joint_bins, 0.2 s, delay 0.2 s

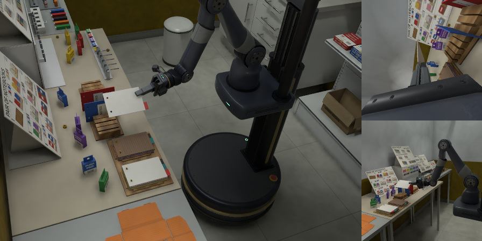R joints -3 44 115 -11 -62 69, 602 71 178, 97 23 -11, 0 -44 -90, 1. Torso joints 507. Base. Camera 961 1247 1182, -31 -66 -68, -93 37 7

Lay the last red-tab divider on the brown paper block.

111 154 117 145 106 150 0 128 128 128 128
